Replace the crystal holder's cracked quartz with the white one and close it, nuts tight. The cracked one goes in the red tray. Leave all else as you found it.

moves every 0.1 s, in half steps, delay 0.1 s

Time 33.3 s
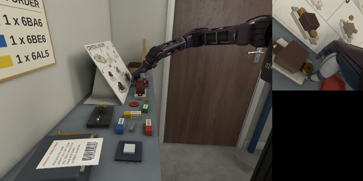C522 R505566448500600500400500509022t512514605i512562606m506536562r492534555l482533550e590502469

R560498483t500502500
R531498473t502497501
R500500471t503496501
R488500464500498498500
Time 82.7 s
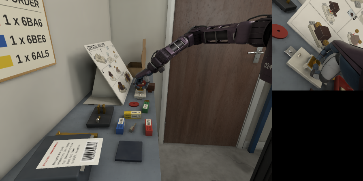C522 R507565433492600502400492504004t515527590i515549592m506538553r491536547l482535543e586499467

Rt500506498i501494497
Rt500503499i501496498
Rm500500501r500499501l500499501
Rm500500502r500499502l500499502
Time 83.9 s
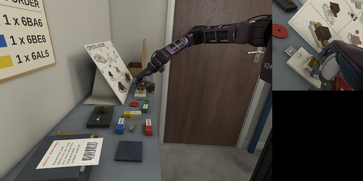C522 R507565434492600503400492503004t515527590i516549592m506537556r491535549l482534545e586499467

Rt501504499i501495498
Rr500500499
Rt501505498i501494497m500500499l501500499
hold
Rt501506498i501493496m500500499r500501499
R502498498i501492496m500500499r500501499l500501499
R502494498
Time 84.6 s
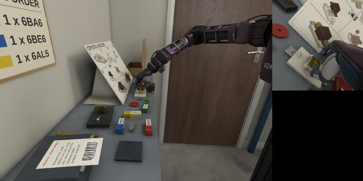C522 R507565433492600503400492503004t515527590i516549592m506538554r492536548l482534544e586499467

R502492498m500500499r500500499e502492502
R502492500e502492502
Re502494502
R500496498t500507497
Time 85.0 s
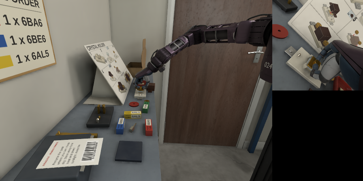C522 R507565434492600503400492503004t516526591i515548592m506538553r492536547l482535543e586498467

R500496498t500506497i501494496
Rt500504498i501496498
Rt500503499i501497498m500500501r500500501l500499501
Rm500500502r500499502
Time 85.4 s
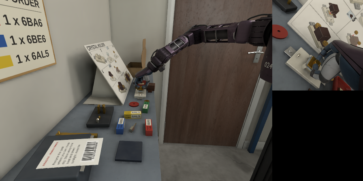C522 R507564434492600503400492503004t515526591i515548592m506538553r492536547l482535543e586498467

R502498498l500499502
R502498498500498500500m500500502
R501498496500494500500
Rt500504498i500496498
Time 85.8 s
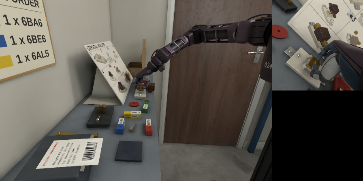C522 R507564434492600503400492502004t515526591i516548592m506538555r492535549l482534545e586498467

R502500498l501500500
R502502500
R502506498
R500506498
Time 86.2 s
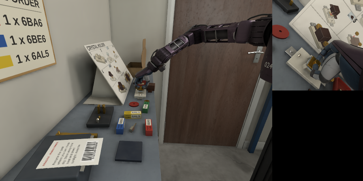C522 R507565433492600503400492500004t515526590i515548592m506538555r492535549l482534545e586498467

R500504498
R502502498
R502502498
hold
